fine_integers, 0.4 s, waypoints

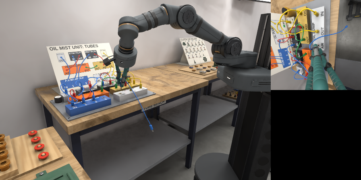R 693 142 924, 18 -45 -87, -96 10 -25, 15. Base. Camera 566 995 1184, 6 -94 -33, -100 -7 0
69289,14219,92449,18732,-22018,7115,1507,0,0,0

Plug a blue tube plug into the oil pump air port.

69680,14276,91961,18750,-22037,7203,0,13,4,0
